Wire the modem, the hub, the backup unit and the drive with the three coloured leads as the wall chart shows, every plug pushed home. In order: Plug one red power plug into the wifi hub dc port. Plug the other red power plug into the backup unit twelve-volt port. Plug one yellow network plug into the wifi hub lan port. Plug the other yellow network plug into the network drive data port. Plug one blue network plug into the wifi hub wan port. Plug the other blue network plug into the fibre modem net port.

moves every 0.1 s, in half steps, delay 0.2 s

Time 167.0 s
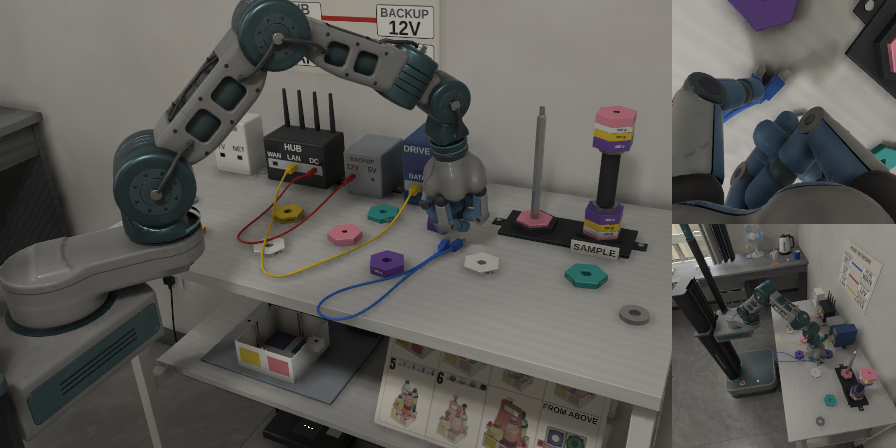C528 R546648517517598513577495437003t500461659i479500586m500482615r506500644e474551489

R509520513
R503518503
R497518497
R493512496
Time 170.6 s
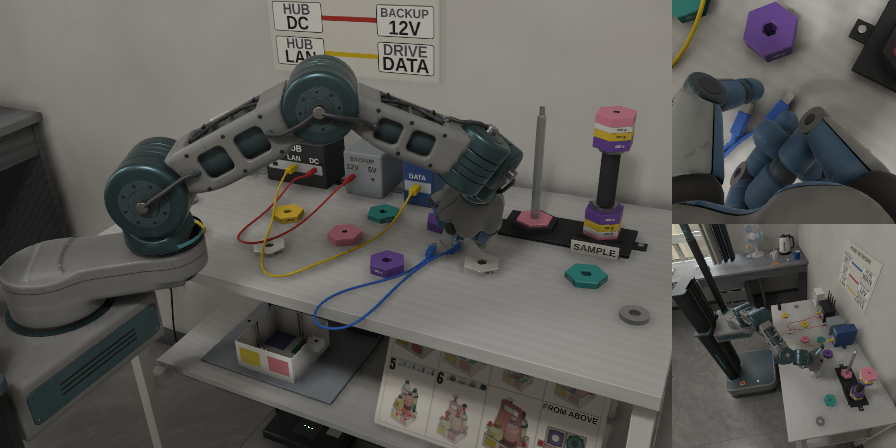C528 R544651517494581558568546443003t500461659i479500586m500482615r506500644e490568465

R500524500
R498520500499502498500
R499518498
R495512495
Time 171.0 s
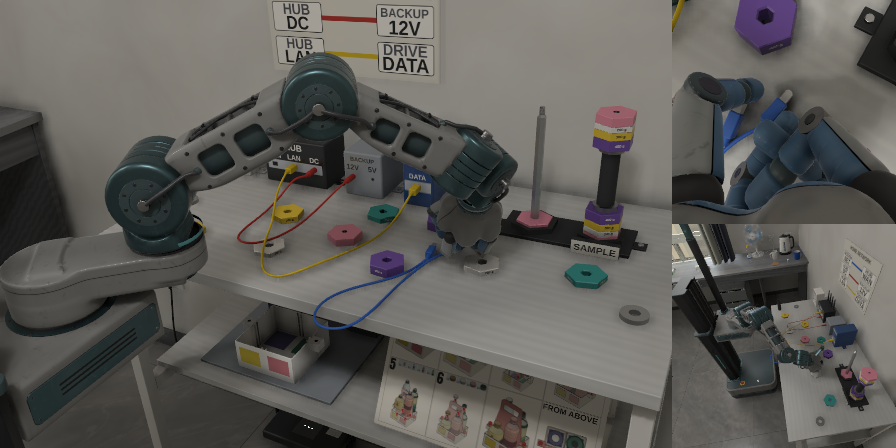C528 R544656517497583556569542441003t500461659i479500586m500482615r506500644e490568467

R496506493
R494502492
R493500494
Rm500493484
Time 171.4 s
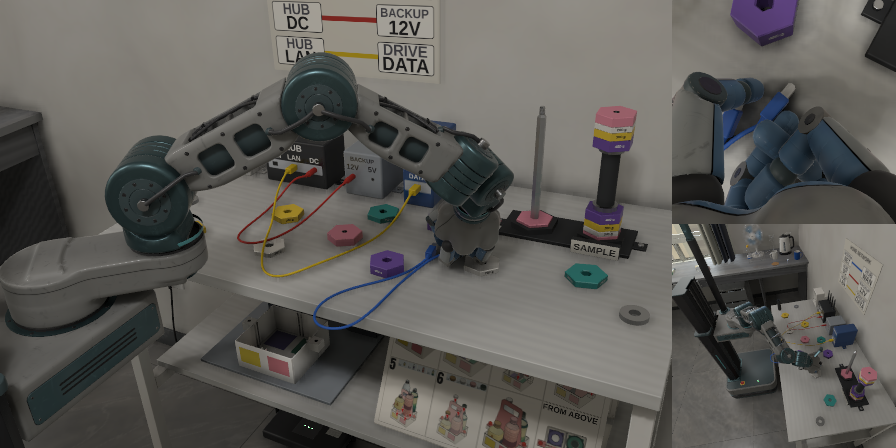C528 R544659516498583556569541441003t500461659i479500586m500482615r506500644e490568467

R499502498
hold
hold
Rt500515500
Rt500518500
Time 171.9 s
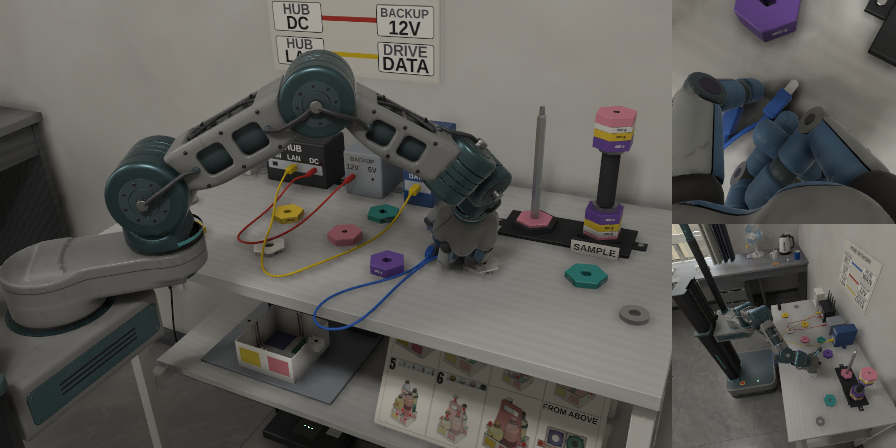C528 R543659515498583555569541441002t500461659i479500586m500482615r506500644e489567467

Rt500519499
R500504498t500522496
Rt500525493
Rt500527490
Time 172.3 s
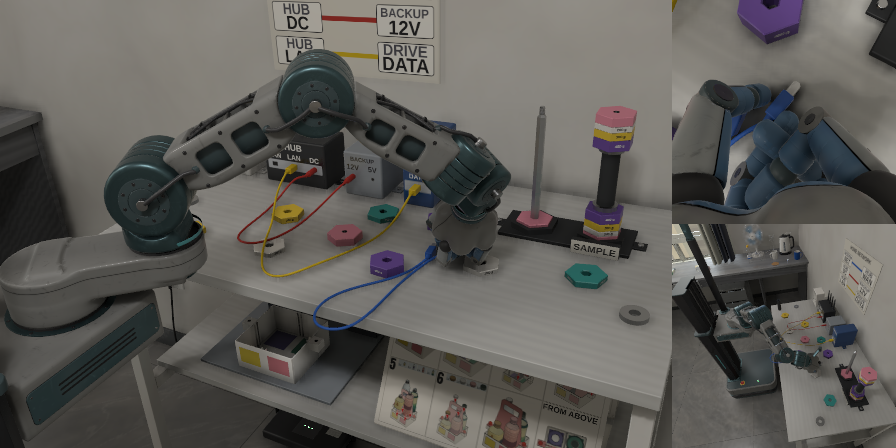C528 R542658516498583556569542441000t500471661i479500586m500482615r506500644e489567467

Rt500531484r499500501
Rt500533481r498500503
Rr496500505
Rt500532481r492500508
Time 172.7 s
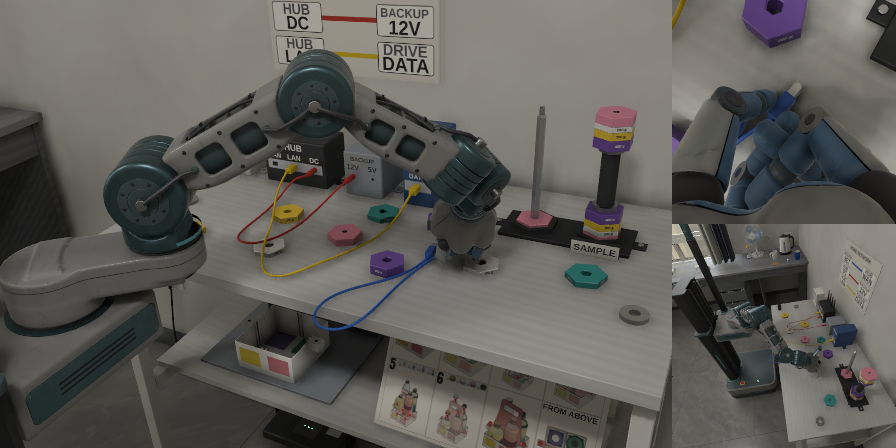C528 R542658516497582557569543442000t500478661i479500586m500482615r507500643e489567467

Rt500532480r488500510
Rr483500512
R506508493
R506488493
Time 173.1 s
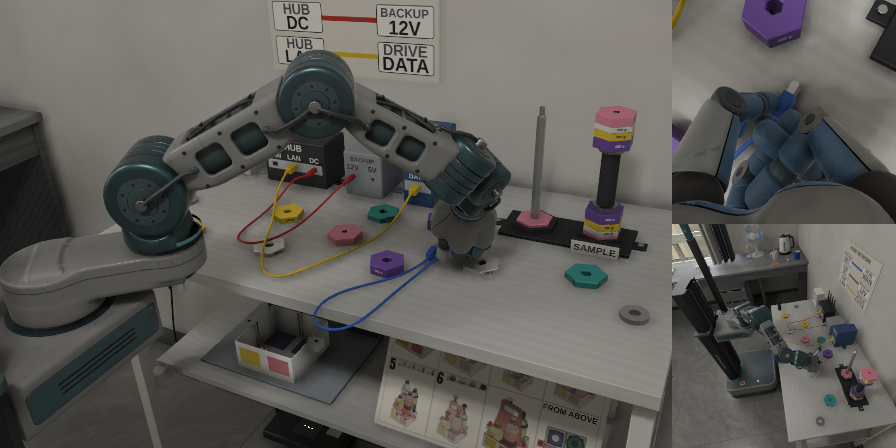C528 R542658516497582557569543442000t500480660i479500586m500482615r510500641e489567466

R501462496
R491434502497500495500t500532480r483500512
R483420504497498495500
R475410502497498495500
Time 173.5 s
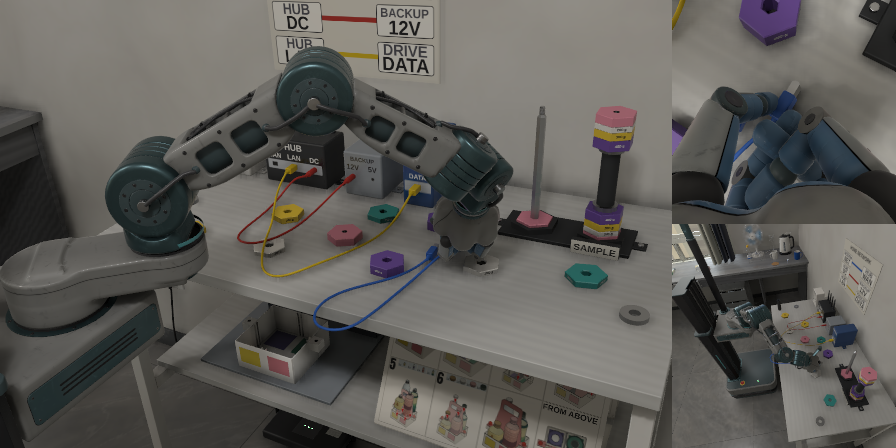C528 R543654515498583556568542440000t500480660i479500586m500482615r510500640e488564466

R469404503496498493500
R458404504496498491500
R451410509495498488500
R439422514494498484500e400432515
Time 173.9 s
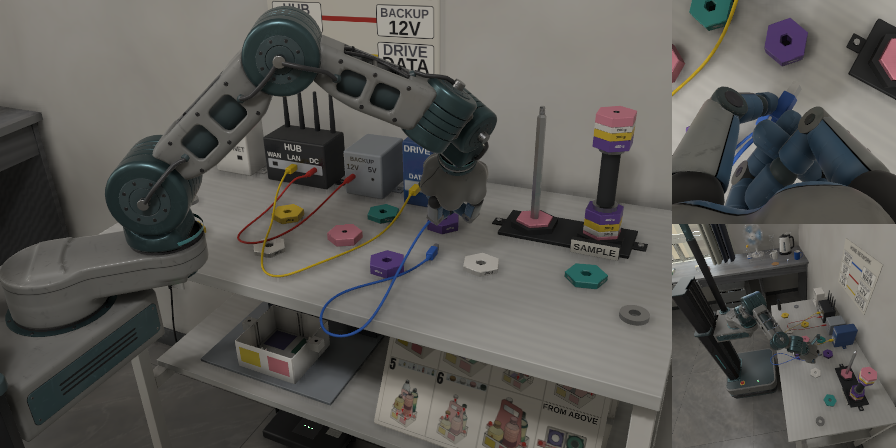C528 R538635515502584554571537440000t500481659i479500586m500482615r510500640e477550468

R425434523491498479500
R411450530490496475500
R398464540486496472500
R393476544484496472500
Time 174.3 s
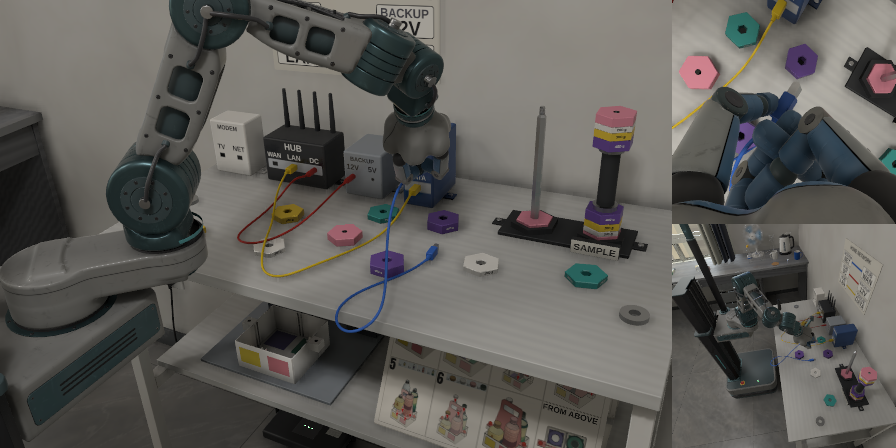C528 R525618518512586550575525439000t500481659i479500585m500482614r511500639e455535471

R392486548482496471500
R396496556483498469500
R404504559483498469500
R424508552485498476500
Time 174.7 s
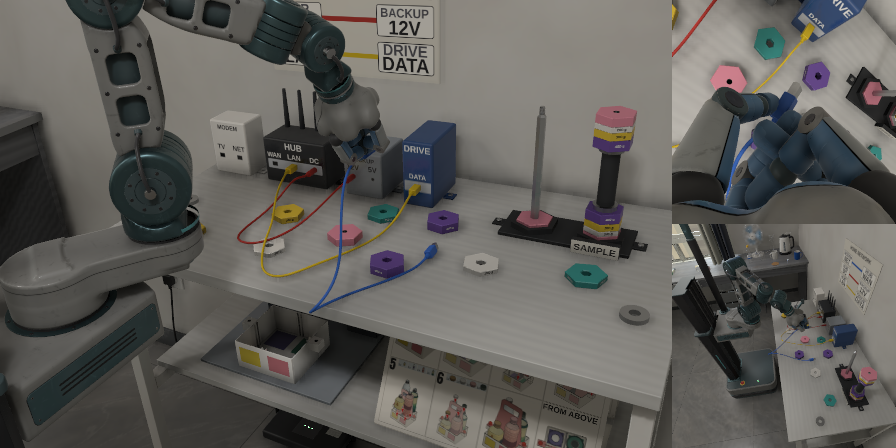C528 R500612528533585541580498440000t500482659i479500585m500482614r511500639e413531477

R444510544488498483500
R455512541489498485500e454502528
R453514544489498485500e440494564
R441520556488498481500e436486577
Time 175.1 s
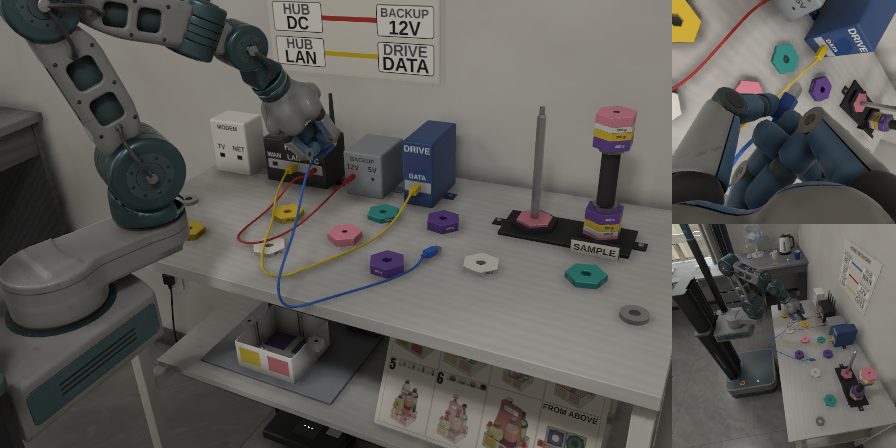C528 R486614537545582535579480442000t500482659i479500585m500482614r511500639e401534478

R433526566487498476500e451484569
R428532571485500476500e468484573
R428536578484500474500e477490589
R429540582484498474500e481502606
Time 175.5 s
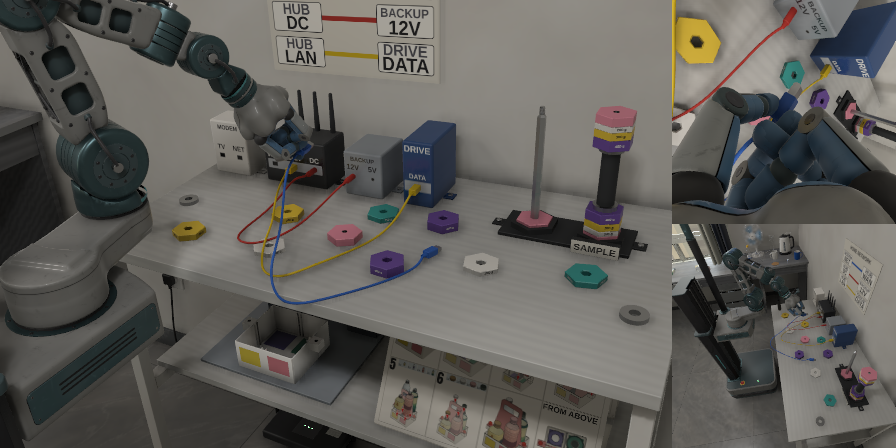C528 R472619550558577528576463446000t500482659i479500585m500482614r511500639e387530495

R433542583485498476500e481518615
R440544578487500478500
R447546578487500478500
R453548575488500481500
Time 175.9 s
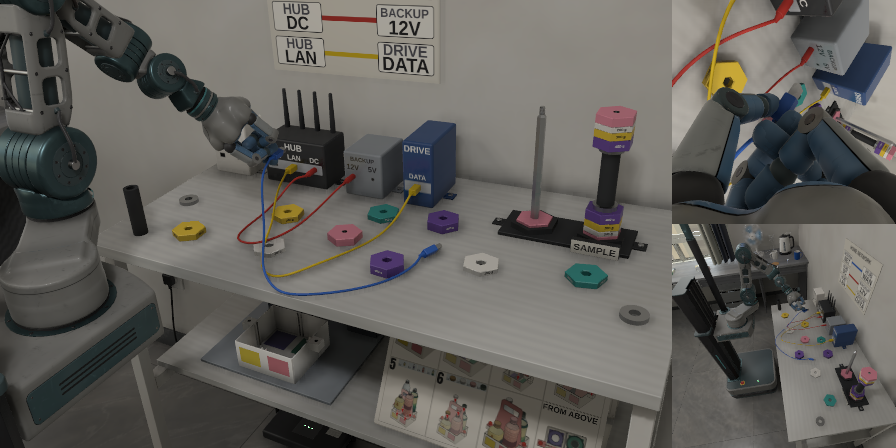C528 R459626564569569521569446452000t500482659i479500585m500482614r511500639e384531512

R461548571491500486500
R470544565493500488500
R480540559492500490500
R490536551496498493500
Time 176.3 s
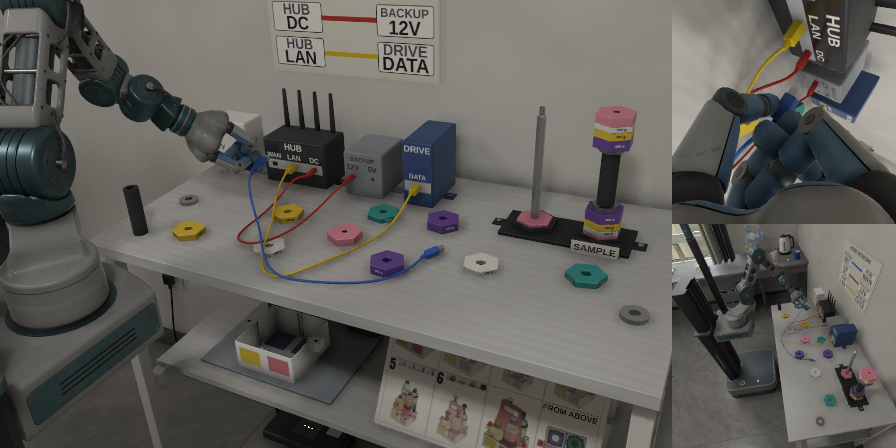C528 R449636580578561515561433457000t500482659i479500585m500482614r511500639e378542535

R500532545497498495500
R507528539
R514526534500500498500
R513518522
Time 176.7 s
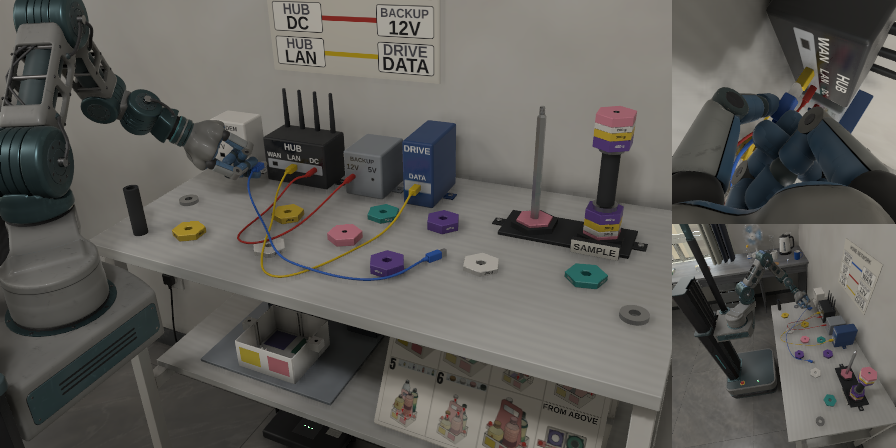C528 R447644591581557513557428460000t500482659i479500585m500482614r511500639e376554547

R506506510
hold
hold
hold
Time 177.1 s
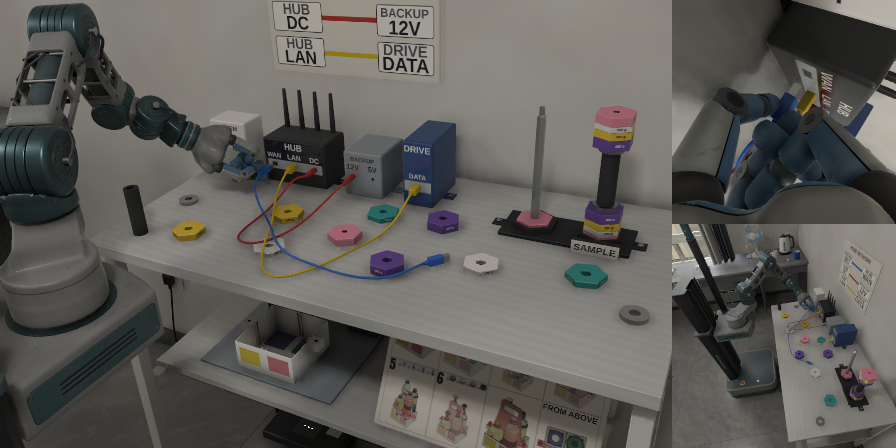C528 R449647597582556513556427460000t500482659i479500585m500482614r511500639e377559552

hold
hold
hold
hold
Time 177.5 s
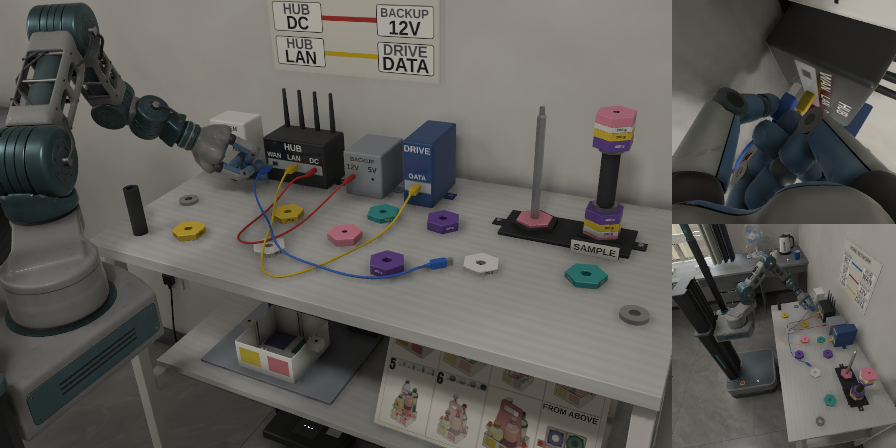C528 R449647597582556513556427460000t500482659i479500585m500482614r511500639e377558552

hold
hold
hold
hold
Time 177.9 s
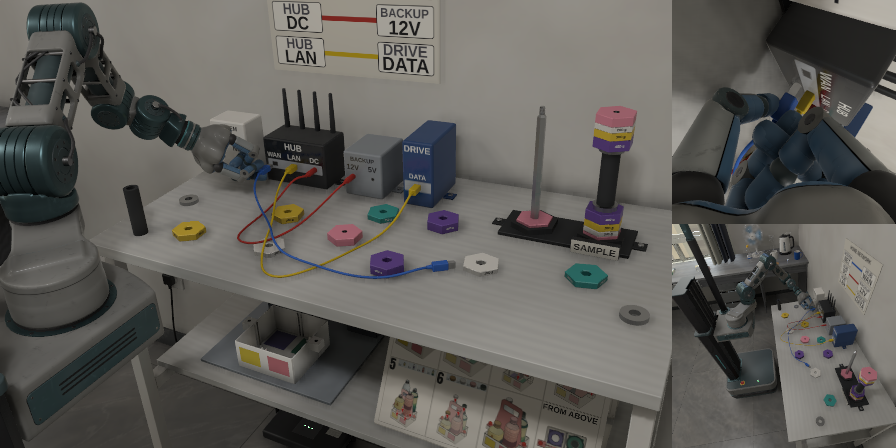C528 R449647597582556513556427460000t500482659i479500585m500482614r511500639e377558552

hold
R503500505499504504500
R506500510498506508500
R509500513498508510500
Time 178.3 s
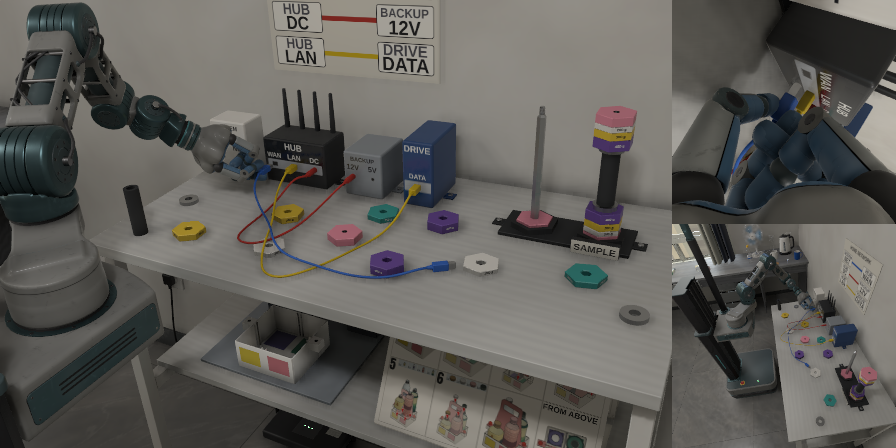C528 R449647597582556513556427460000t500482659i479500585m500482614r511500639e377558552

R507500512500508510500
R504500507
hold
R500498500500500502500
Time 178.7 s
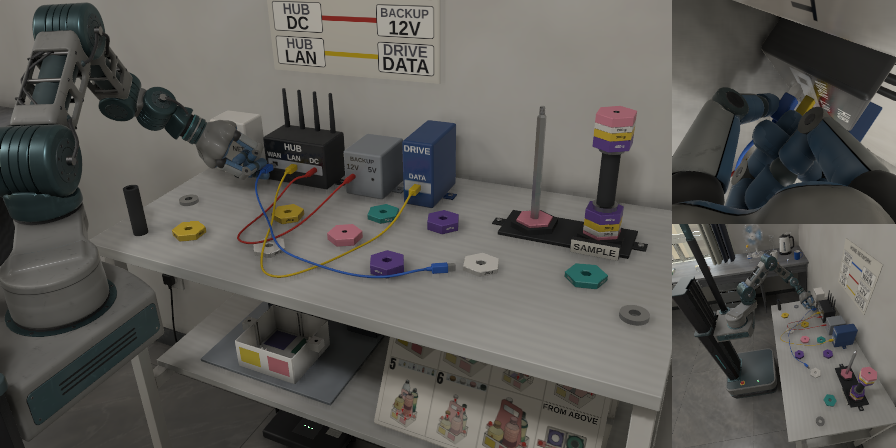C528 R450648599579561508558431458000t500482659i479500585m500482614r511500639e380559552

R500500500
hold
hold
hold
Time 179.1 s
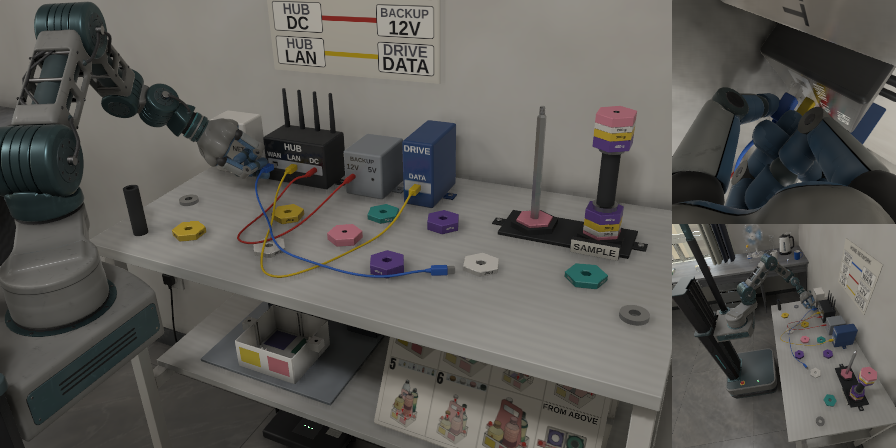C528 R450647599578562507559431457000t500482659i479500585m500482614r511500639e381558552

R500498500
R501498502
hold
R503500503
R503500505
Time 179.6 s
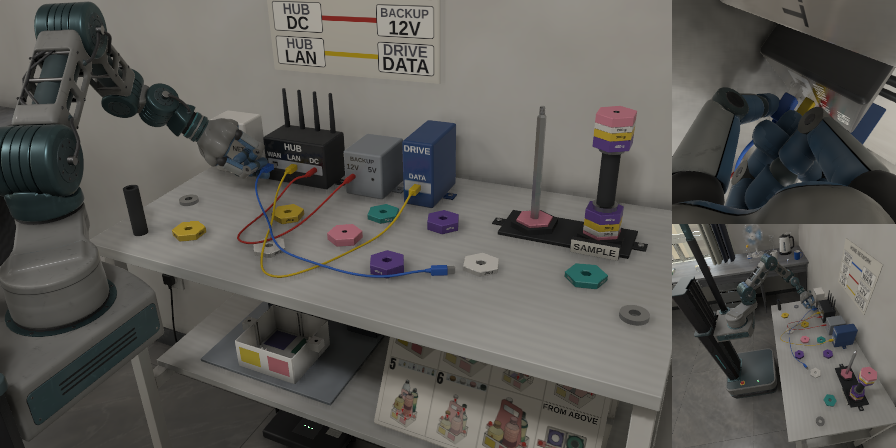C528 R450647599578562508559431457000t500482659i479500585m500482614r511500639e381558552

R505500505
R505500505
R505500505
hold
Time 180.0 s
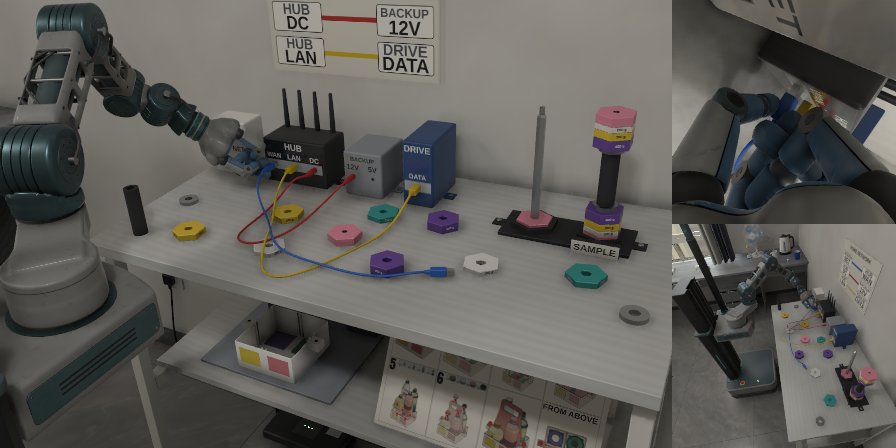C528 R451647600578562507559431457000t500482659i479500585m500482614r511500638e381559553

hold
hold
R504500507
R508500510
